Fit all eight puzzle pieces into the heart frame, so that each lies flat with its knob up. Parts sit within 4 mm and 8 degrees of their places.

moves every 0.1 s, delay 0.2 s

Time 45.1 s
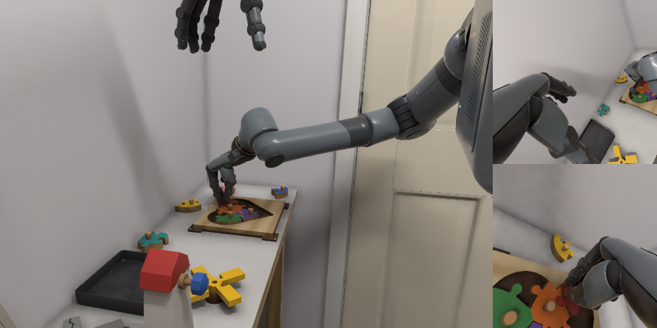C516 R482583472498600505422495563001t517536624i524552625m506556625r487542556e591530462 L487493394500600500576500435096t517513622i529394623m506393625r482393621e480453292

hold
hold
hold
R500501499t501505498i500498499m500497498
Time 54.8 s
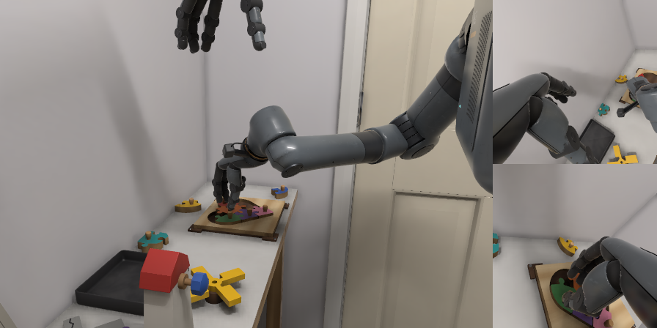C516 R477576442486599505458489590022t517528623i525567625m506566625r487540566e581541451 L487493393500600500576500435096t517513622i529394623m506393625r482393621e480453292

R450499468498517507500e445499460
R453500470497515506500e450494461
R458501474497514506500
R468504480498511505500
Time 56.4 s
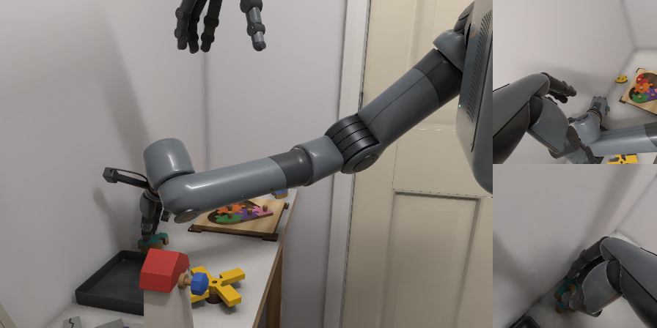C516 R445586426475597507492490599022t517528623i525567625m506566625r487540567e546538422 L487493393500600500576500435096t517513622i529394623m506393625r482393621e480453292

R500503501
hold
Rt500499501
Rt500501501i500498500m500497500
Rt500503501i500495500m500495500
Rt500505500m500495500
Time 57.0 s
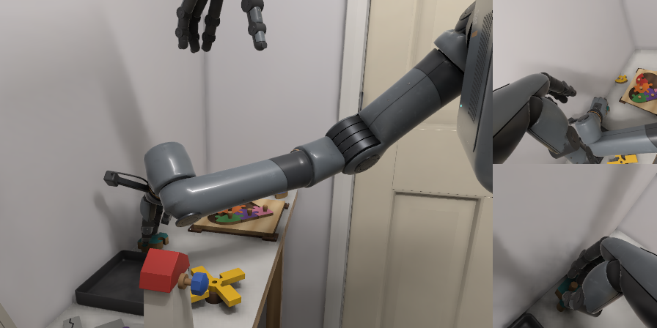C516 R445586426475597507492491599021t517528623i525566625m506566625r487540567e546538422 L487493393500600500576500435096t517513622i529394623m506393625r482393621e480453292

Rt500506500i500495500m500494500
Rt500506500i500495500m500494500
Rt500501500i500495500m500494500
R501503501i500495500m500499499
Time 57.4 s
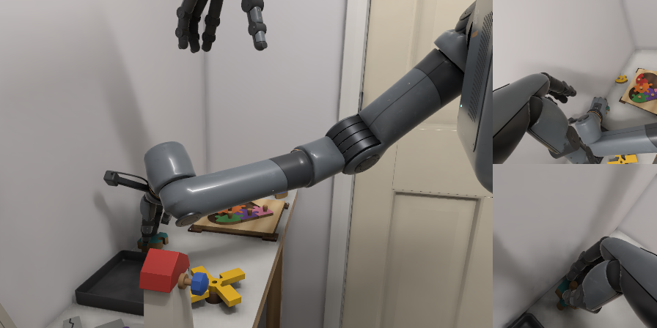C516 R445586426475597507492491599012t517532624i525561625m506560625r487540567e546538422 L487493393500600500576500435096t517513622i529394623m506393625r482393621e480453292

R501499501t500505499i500499500m500498499
R502494500t500509498i500498499m500497499r500500499
R504486499t501511497i500497498m500496498r500500497
R506481499t501509497m500496498
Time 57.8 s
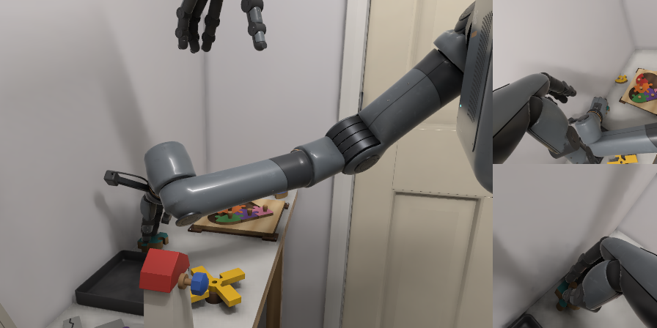C516 R445585426475597507492491599006t517535624i524557625m506557625r487540567e546538422 L487493393500600500576500435096t517513622i529394623m506393625r482393621e480453292

R504486499t500506498r500500497
Rr500500497
R500500500t500504499r500500497
Rr500500497
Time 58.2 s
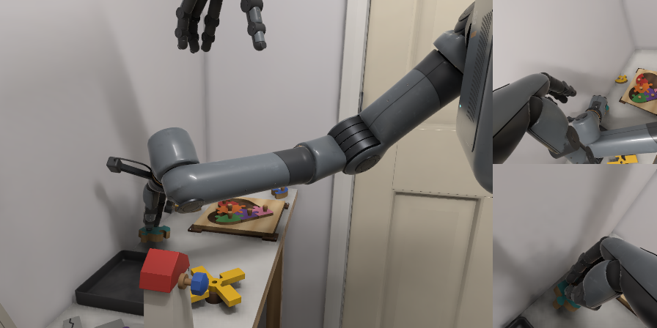C516 R447580426475597507492490599003t517538623i524557624m506557624r487540563e547539424 L487493393500600500576500435096t517513622i529394623m506393625r482393621e480453292

R501498500500499500500e500498505
R504486502502494499500
R507475506504487498500r500501498
R511478511506477497500
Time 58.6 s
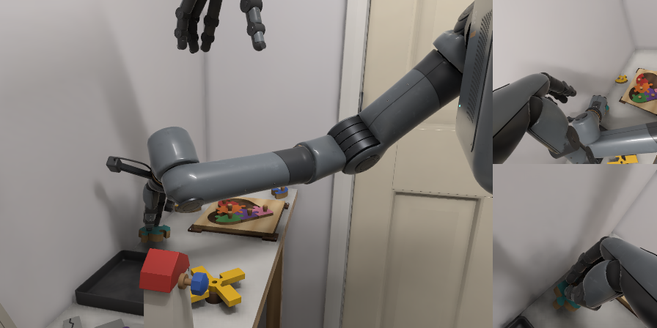C516 R447577426475597508488489599003t517537623i524557624m506557624r487540560e548538426 L487493393500600500576500435096t517513622i529394623m506393625r482393621e480453292

R515488515508468496500
R518496517509462495500t500506498m500495498r500501499e539496550
R520500518509458494500t500507498i500497499r500501499e542488552
R521501518509457494500t500508498e544481550
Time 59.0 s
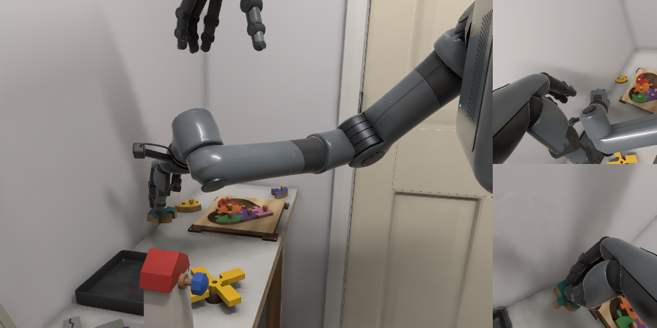C516 R452571431477597508454482587003t517537623i524557624m506557624r487541558e560538443 L487493393500600500576500435096t517513622i529394623m506393625r482393621e480453292

R520500518509457495500r500501499e541473546
R520500518509457495500m500495498e537465542
R520501519508456494500
R520501519508456494500
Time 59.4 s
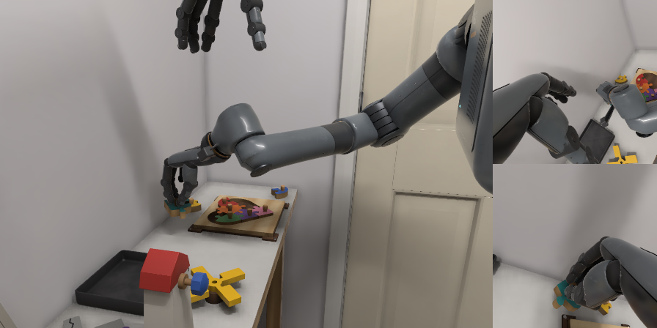C516 R462571439481598509408479532002t517538623i524557624m506557624r486543557e578527462 L487493394500600500576500435096t517513622i529394623m506393625r482393621e480453292

R519500519507458494500
R516499518505463495500
R514498516504468495500
R513499515504471495500
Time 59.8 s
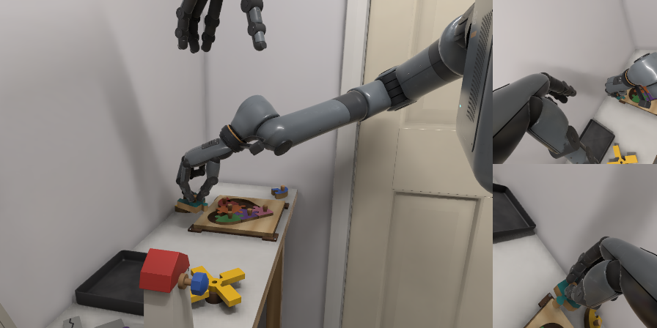C516 R470571446483598509405487470002t517538623i524557624m506557624r486543557e584506474 L487493394500600500576500435096t517513622i529394623m506393625r482393621e480453292

R512498515504472496500
R512498513504472496500
R512499511504471496500
R514499514505466495500
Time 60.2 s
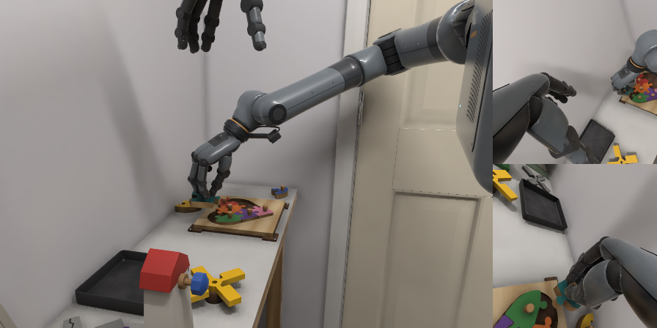C516 R475571451485598509422494437002t517538623i524557624m506557624r486543557e582492476 L487493393500600500576500435096t517513622i529394623m506393625r482393621e480453292

R517499516505460493500
R518498517505457493500
R518498518504456493500e475504493
R518499518505456493500e472501492
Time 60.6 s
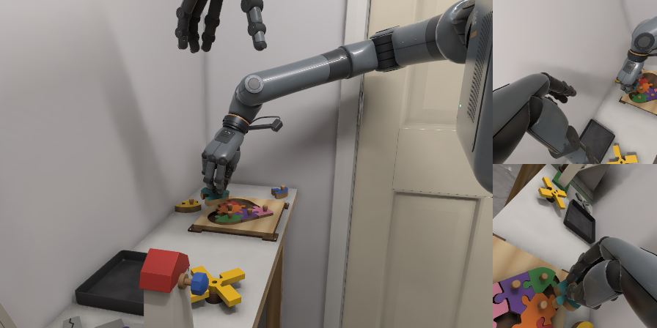C516 R484571458487599510472506404002t517538623i524557624m506557624r486543557e577494474 L487493394500600500576500435096t517513622i529394623m506393625r482393621e480453292

R518499518505456493500e473501491
R519499518505456492500e477501491
R519499518505456492500e479501491
R517499518504458493500e485500493
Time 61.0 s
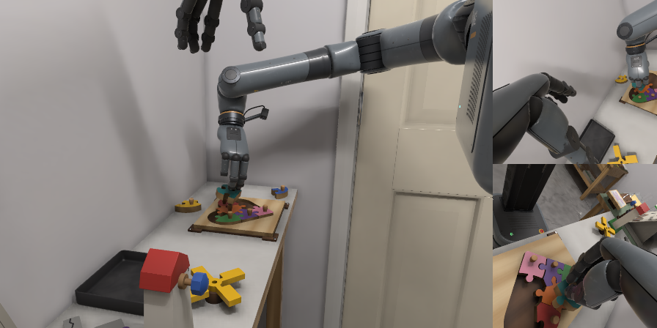C516 R492571466490599509537512408002t517538623i524557624m506557624r486543557e567494472 L487493393500600500576500435096t517513622i529394623m506393625r482393621e480453292

R516500517504462493500e489498495
R513504513503470494500e492500496
R508507508502480496500
R504513504502490498500t499505498i500498500
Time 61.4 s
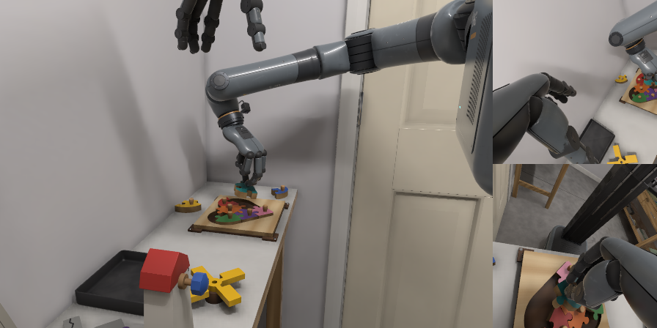C516 R499571472493599509578511438002t517538623i524557624m506557624r486543557e562494470 L487493393500600500576500435096t517513622i529394623m506393625r482393621e480453292

R501515501t499504499i500499500
R500509500
R500503500500500500500r500500501
Rt499505498
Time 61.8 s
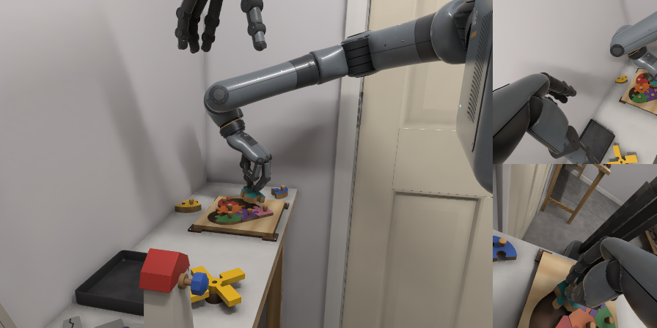C516 R501577473494599510585510449003t517537623i524557624m506557624r486543557e561496469 L487493393500600500576500435096t517513622i529394623m506393625r482393621e480453292

hold
hold
R500501500500498502500
R500502500501497504500
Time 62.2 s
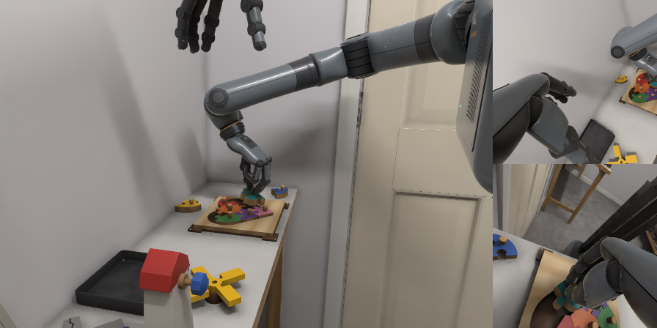C516 R501577473494599510585510449003t516537623i524556624m506556624r486543558e561496469 L487493393500600500576500435096t517513622i529394623m506393625r482393621e480453292

R501503500
R501503500500500501500
R500504499499502501500
R499504499499503501500
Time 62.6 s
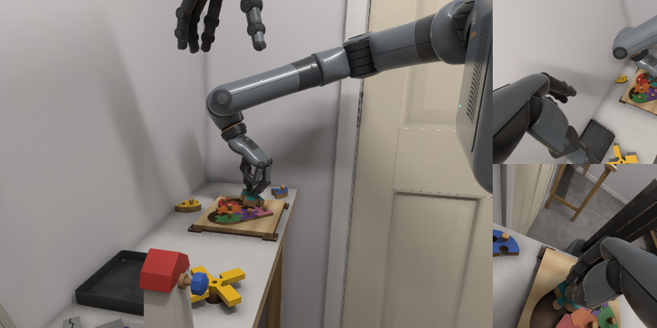C516 R501578474491599510586513451003t516537623i524556624m506556624r486543558e563497469 L487493393500600500576500435096t517513622i529394623m506393625r482393621e480453292

R499504500500501500500
R500504499
R500504500
R500504500500500499500
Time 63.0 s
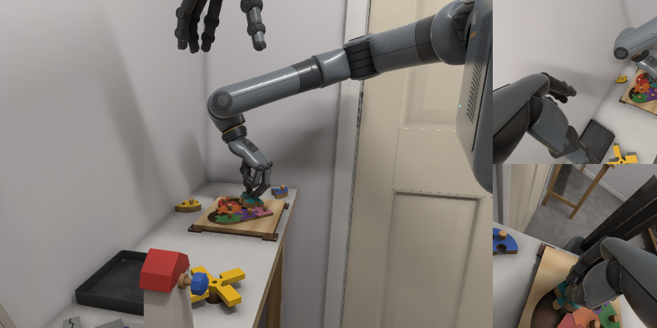C516 R500580473490599510585513450003t516537623i524556624m506556624r486543558e562498469 L487493394500600500576500435096t517513622i529394623m506393625r482393621e480453292

R498504501499501496500
R496504501498501492500
R495504501497500489500t500507498
R494504501497500489500t500506498
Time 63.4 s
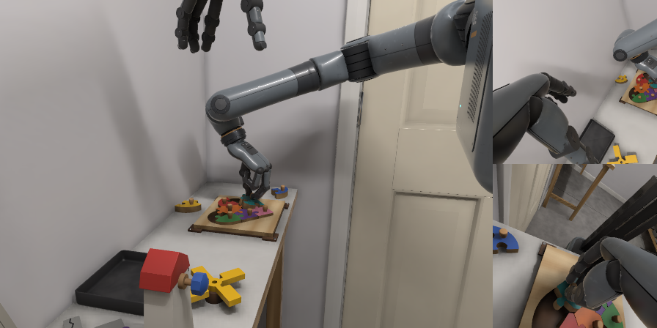C516 R500582474496600508585507449003t516536623i524556624m506556624r486543558e558500466 L487493394500600500576500435096t517513622i529394623m506393625r482393621e480453292

R495505501498500490500
R496504501499499491500m500496498r500499500
R498502500500499494500
hold
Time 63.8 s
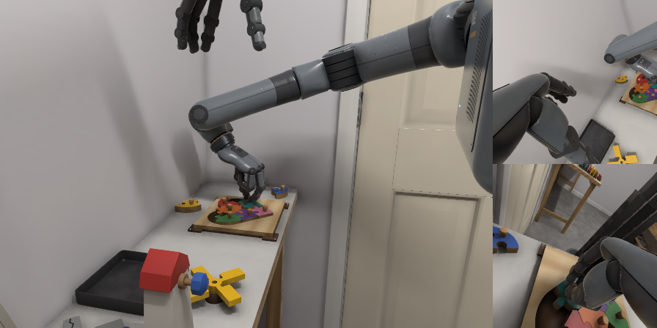C516 R498584474510599504586493449003t516537623i524556624m506556624r486543558e546505456 L487493393500600500576500435096t517513622i529394623m506393625r482393621e480453292

hold
hold
hold
R500501500t500504499m500497498
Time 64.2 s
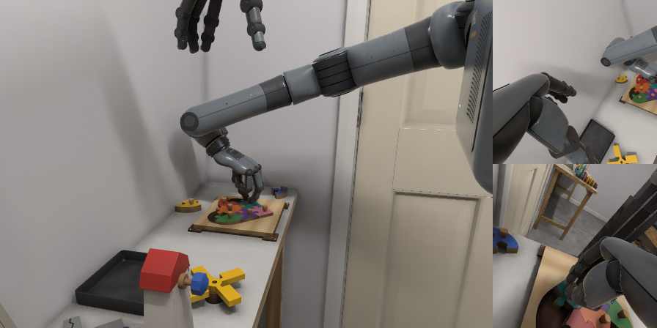C516 R498584474514599504586490449003t517537623i524556624m506556624r487542558e544505454 L487493393500600500576500435096t517513622i529394623m506393625r482393621e480453292

Rt500502500m500499500
R500501500t500499500i500501500m500501500
Rt500499500m500501500
Rt500498500i500502500m500502500
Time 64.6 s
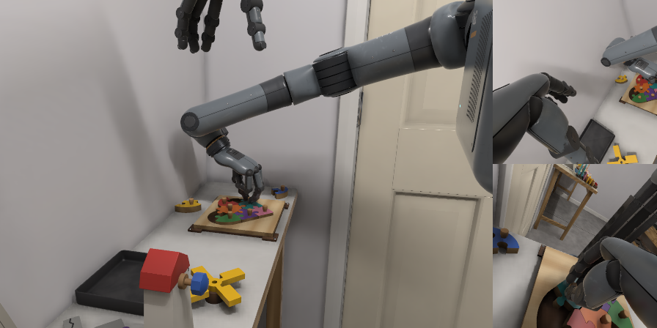C516 R498584474514599504586490449004t517536623i524557624m506557624r487542558e544505454 L487493393500600500576500435096t517513622i529394623m506393625r482393621e480453292

R500499500t500497500i500503500m500503500
R500491500t500494500i501506500m500506500r500500501
R501483501t500491500i501510500m500510500r500499504
R507482508500498500500t500492500r500499505
R515485516501495501500r500499506e518485520
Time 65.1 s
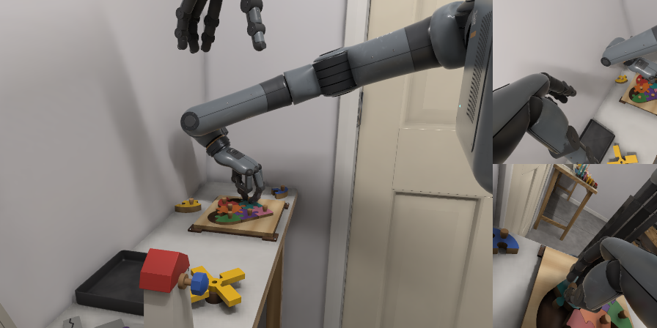C516 R498582474514599504586490449013t517532623i525561624m506562624r487542558e545504456 L487493393500600500576500435096t517513622i529394623m506393625r482393621e480453292

R526490529504491502500r500499505
R534495539505488502500
R539499544506487502500r500500502
R538501542506488502500t500499500
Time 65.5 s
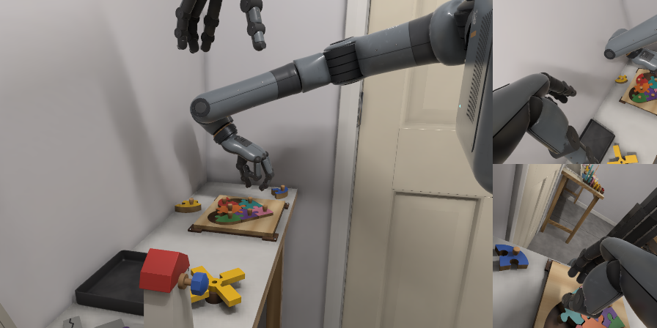C516 R506576483511599510590494458027t517525623i525568624m506569624r487540565e557498466 L487493393500600500576500435096t517513622i529394623m506393625r482393621e480453292

R529504533505490502500
R519507522503493501500e515495507
R508505510
R502502503
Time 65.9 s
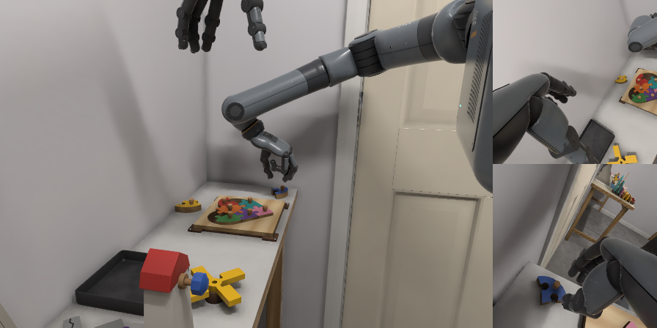C516 R521578500505598519597500474028t516525623i525568624m506569624r487540566e569494472 L487493394500600500576500435096t517513622i529394623m506393625r482393621e480453292

R500500500501500500500
hold
hold
R501508501t500503500i500499500m500498500
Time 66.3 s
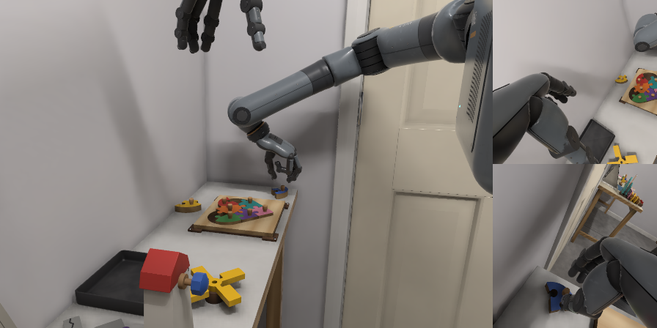C516 R522578501505598520597500475028t516525623i525568624m506569624r487540566e570494473 L487493393500600500576500435096t517513622i529394623m506393625r482393621e480453292

R501515502t500505500i500497500m500496500
R501516501m500496500
R500512501t500504500i500497500m500496500
R500507500t500504500i500497500m500496500
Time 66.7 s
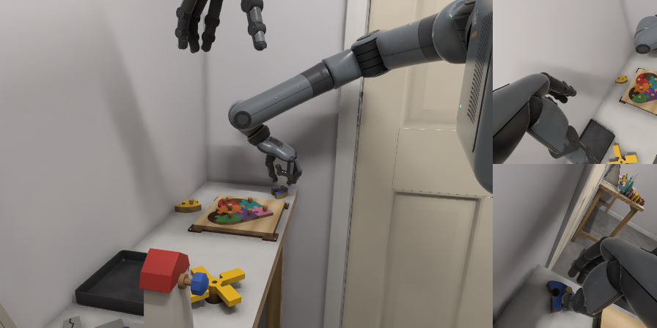C516 R522582501505598520597500475022t517528623i525567624m506566624r487540566e568497472 L487493393500600500576500435096t517513622i529394623m506393625r482393621e480453292

R500504499m500496500
Rt500504500i500497500m500496500
Rt500504500i500497500m500496500
Ri500497500m500496500
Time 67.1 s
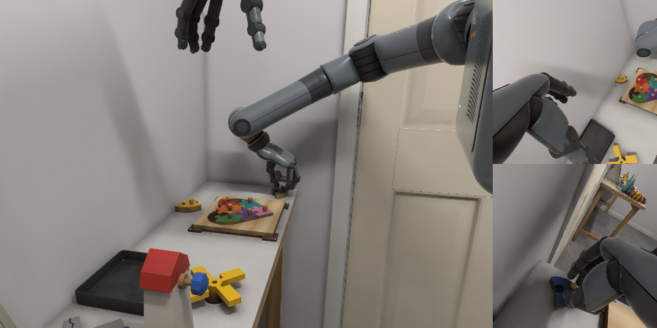C516 R522585501505598520597500475014t517532623i525564624m506561624r487540566e568498471 L487493393500600500576500435096t517513622i529394623m506393625r482393621e480453292

Rt500504500i500497500m500496500
Rt500504500i500497500m500495500
R500499500t500499500i500497500m500500501
R500495500i500497501m500501500
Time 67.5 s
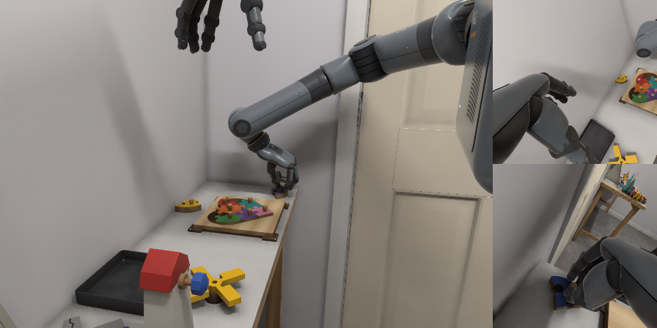C516 R522585501505598520597500475007t517536624i525560624m506557625r487540566e568498471 L487493393500600500576500435096t517513622i529394623m506393625r482393621e480453292

R500491500t500503499i500501500m500498499
R500485499t501508498i500499499m500496498r500500499
R500482499t501507499i500500499r500500497
R500486500501500500500i500498499
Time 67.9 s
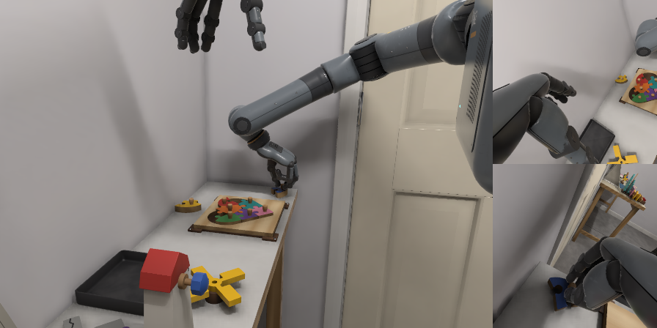C516 R522583501505598520597500475005t517536623i525559625m506556625r487540566e569496472 L487493394500600500576500435096t517513622i529394623m506393625r482393621e480453292

Rt500505499i500496499m500497499r500500497
Rr500500497
hold
R499499499499501500500r500500497
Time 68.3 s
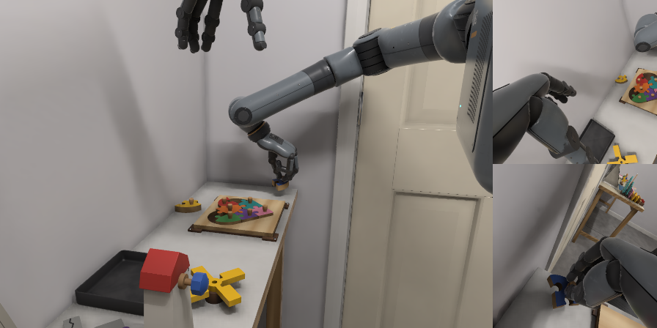C516 R522578501505598521597500475003t517538623i525559624m506555624r487541563e570494473 L487493393500600500576500435096t517513622i529394623m506393625r482393621e480453292

R496490496499506501500
R492481492499513502500
R486483486499523502500r500501498
R480490481498532502500t500506498
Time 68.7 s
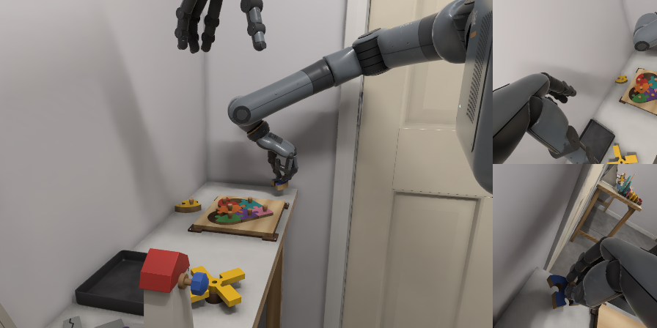C516 R521575500505598519595501469002t517538623i525559624m506555624r487541560e570493473 L487493394500600500576500435096t517513622i529394623m506393625r482393621e480453292

R476497478498538502500t500507498i500496499m500497499e480505490
R474500477498541502500r500501499e483504490
R474500476498542502500t501508497i500495498r500501499e488503493
R474499475499543501500m500496498
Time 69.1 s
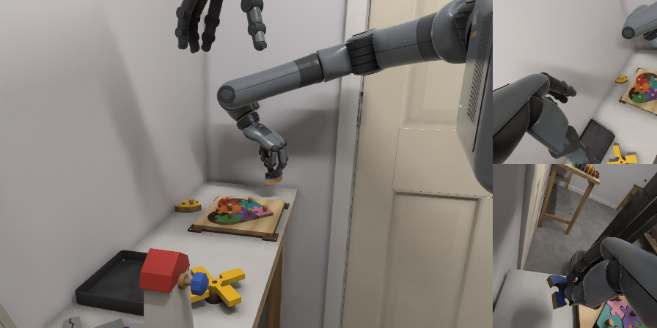C516 R511572491511599512563502423002t516538623i525559625m506554624r487542558e562495469 L487493394500600500576500435096t517513622i529394623m506393625r482393621e480453292

R474499475500543500500r500501499
R474500475501543499500
R475501476501543498500
R474501476502543498500e516494508
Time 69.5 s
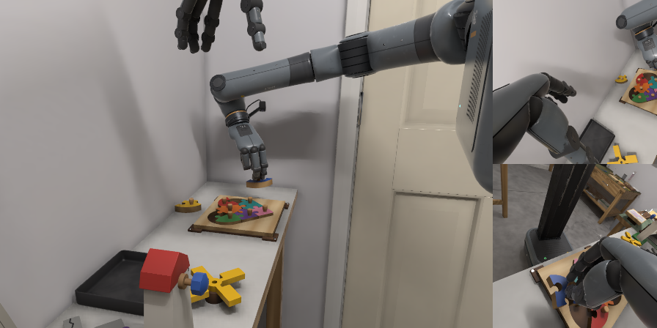C516 R501572481516599504513502401001t517539623i525559624m506554624r486543557e561496469 L487493393500600500576500435096t517513622i529394623m506393625r482393621e480453292

R474500476503543497500e515492509
R475500476503543496500e516489508
R475500475504542495500
R475500476504542494500
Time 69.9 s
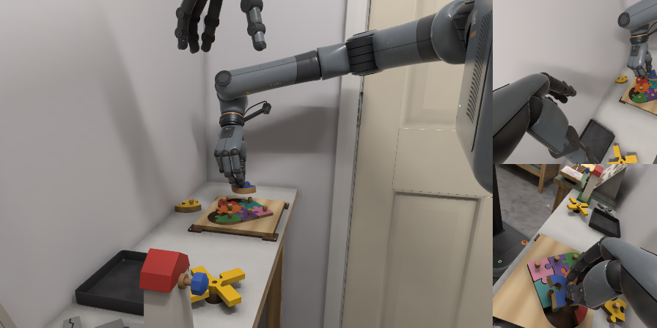C516 R488572470523597494445508417001t517539623i525559624m506554624r486543557e567494472 L487493394500600500576500435096t517513622i529394623m506393625r482393621e480453292

R476501477505539494500
R478502479505536494500
R483506483504527495500e494489498
R489510489503518497500e491495497
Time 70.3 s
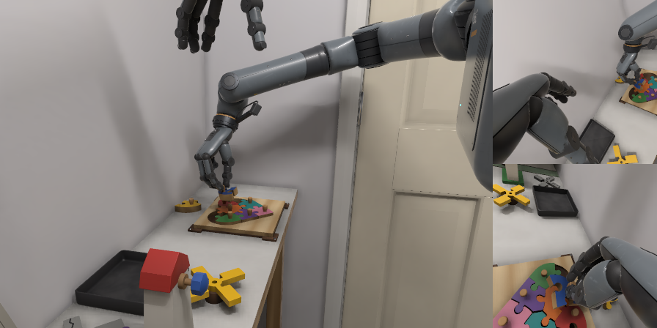C516 R479572461527595487413519455001t517539623i525559624m506554624r486543557e567489472 L487493394500600500576500435096t517513622i529394623m506393625r482393621e480453292

R495514495502509499500e495502498
R499515498501503500500t500507498i500495499m500498499e496504498
R501510500t500505499i500496499m500498500e498503499
Rr500499501
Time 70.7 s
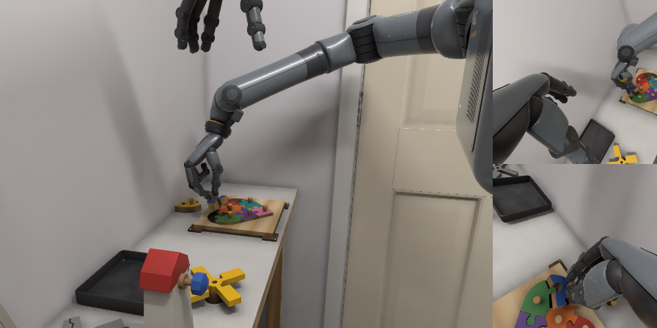C516 R474577457528594483406524477001t517539623i525559624m506554624r486543557e564489471 L487493393500600500576500435096t517513622i529394623m506393625r482393621e480453292

hold
Rm500498499
R500500500501500501500
R499501498502501503500
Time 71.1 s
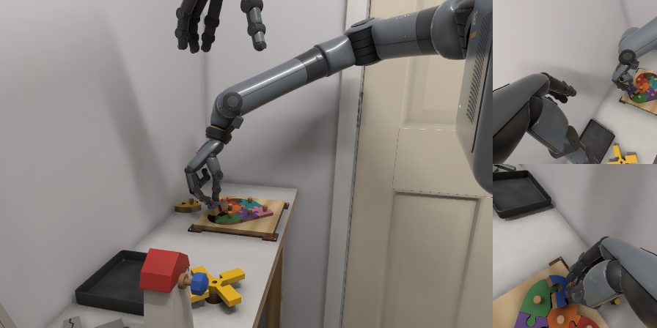C516 R475578457528595484406524477002t516538623i525559624m506554625r487542557e564489471 L487493393500600500576500435096t517513622i529394623m506393625r482393621e480453292

R499502496504503505500
R500503497503503505500
R501503499501502502500
R501505501501501500500
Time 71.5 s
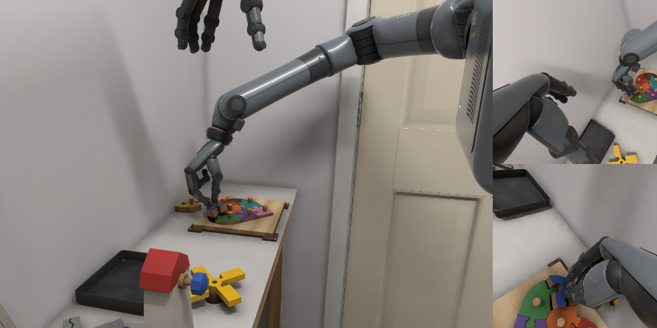C516 R474579456523596487404520480002t516538623i525559624m506554625r487542558e566488472 L487493394500600500576500435096t517513622i529394623m506393625r482393621e480453292

R501505501501501500500
R501505500500500500500
R501504500500499501500
R503504500501498507500
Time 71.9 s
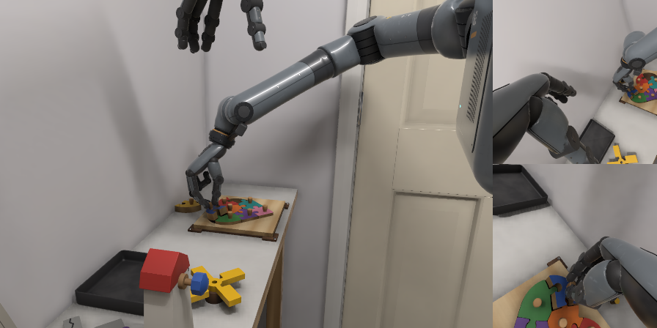C516 R474581456522597487404520482002t516538623i525559624m506554625r487542558e566488472 L487493394500600500576500435096t517513622i529394623m506393625r482393621e480453292

R506504500503499513500
R508504500504501516500t501507498
R506504498503502515500t501508498m500497499
R504503497501501509500t501508497
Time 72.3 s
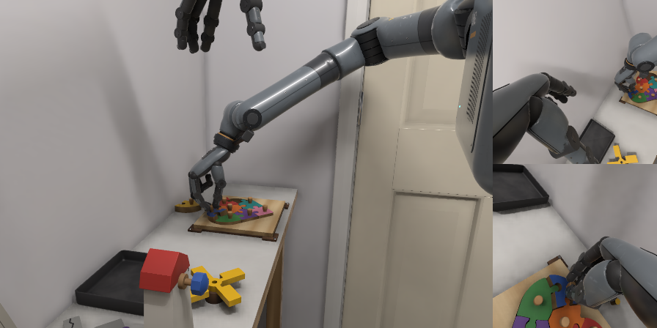C516 R475582457510599491402508481002t516538623i525559624m506554625r487542558e573489474 L487493393500600500576500435096t517513622i529394623m506393625r482393621e480453292

Rt501509497i500495498m500496498r500501499
R500501500500500501500t501507498i500495499m500497499
Rt501505498i500496499m500498499
Rr500499501
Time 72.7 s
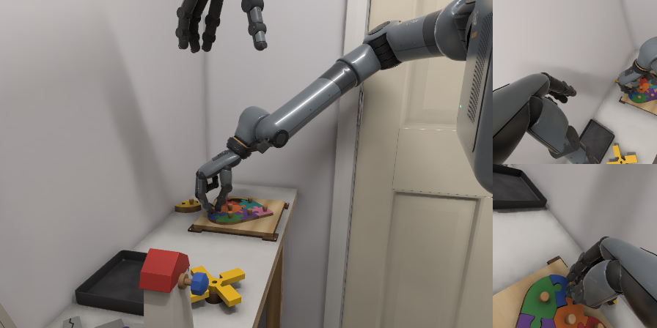C516 R476583456499600493402498483001t517539623i525559624m506554624r486543557e577491475 L487493394500600500576500435096t517513622i529394623m506393625r482393621e480453292

R500501500t501505498i500497499r500499501
Rt500502500i500499500m500499500r500500501
R500501500t500500501i500501500m500501500r500501499
Rt500499500i500502500m500502500
Rt500499500i500502500m500503500
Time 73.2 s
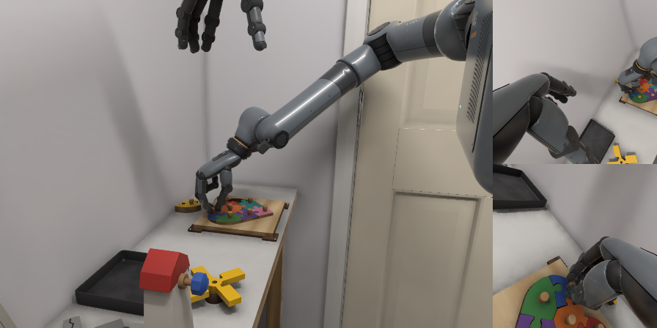C516 R476583456498600493402497483003t516537624i525560625m506554624r486543557e577491475 L487493393500600500576500435096t517513622i529394623m506393625r482393621e480453292

Rt500498499i500502500m500503500
Rt500494500i500505500m500507500r500499501
R500493500t500489500i501510500m500513500r500499505
R500485500500501500500t500490500r500497506
R498482502500506500500i500504500r500498507
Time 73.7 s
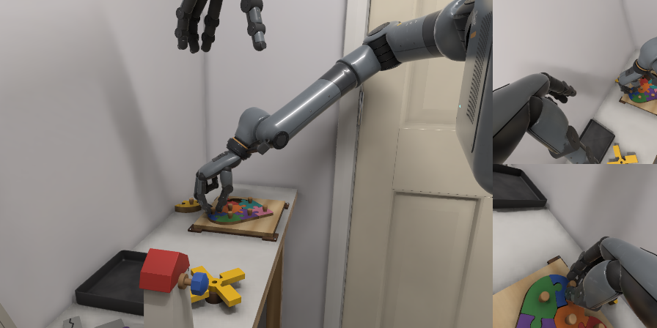C516 R476583456499600493402497483012t516533623i525564625m506559624r486543557e577490475 L487493394500600500576500435096t517513622i529394623m506393625r482393621e480453292

R496485505501513499500r500499505
R492491509501523499500r500500504
R488495513501533500500i500499500
R486498516501540501500e495524496
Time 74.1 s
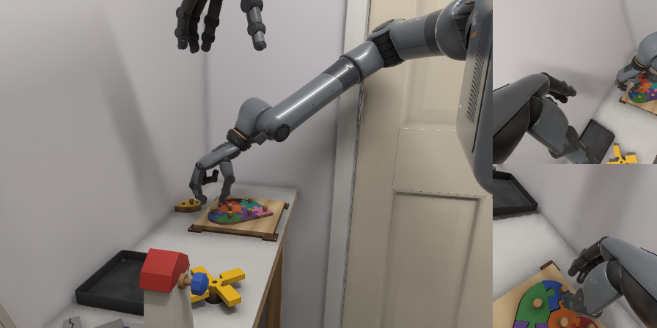C516 R475577458499600494400498496028t516525623i526570625m506569624r487540565e580492476 L487493393500600500576500435096t517513622i529394623m506393625r482393621e480453292

R484499518502544501500e486522493
R483499518502546502500e478522490
R484500518501545502500e472522487
R485501517500543502500e470518485
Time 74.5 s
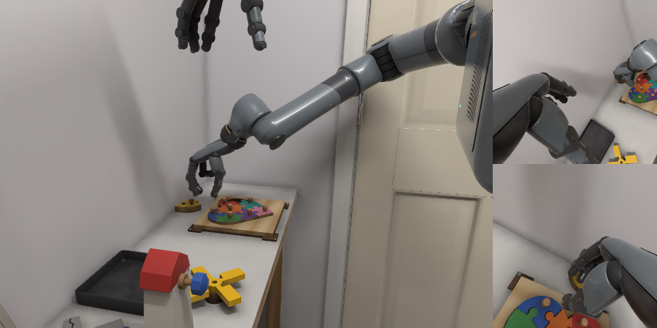C516 R468576466495600498420497560028t516525623i526569625m506569624r487540566e575501473 L487493394500600500576500435096t517513622i529394623m506393625r482393621e480453292

R487501515500539502500
R490504512501531502500
R493507508501521501500
R496506504501511500500
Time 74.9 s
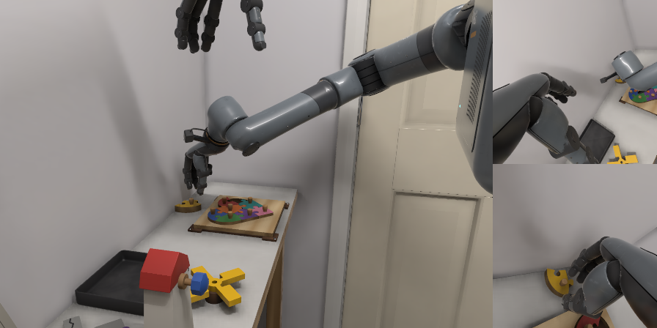C516 R463576472491600500460496592028t516525623i526569625m506569624r487540566e563508467 L487493393500600500576500435096t517513622i529394623m506393625r482393621e480453292

R499502501
hold
R501500499500500500500
R500501500t500502500i500498500m500498500
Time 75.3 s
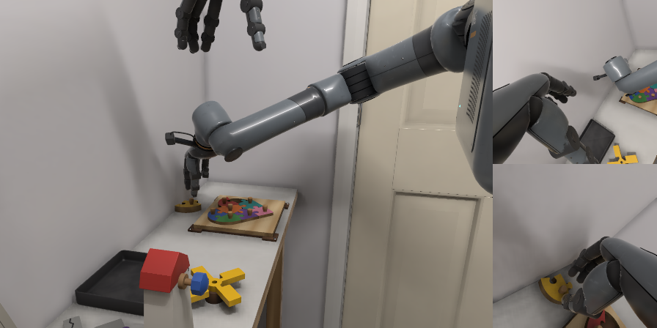C516 R462578474491600502474495596028t516525623i526569625m506569624r487540566e560510464 L487493393500600500576500435096t517513622i529394623m506393625r482393621e480453292

R496506500t500504500i500495500m500495500
R493512500499499500500
R495514500t500504500i500495500m500495500
R498513501t500503500i500495500m500495500
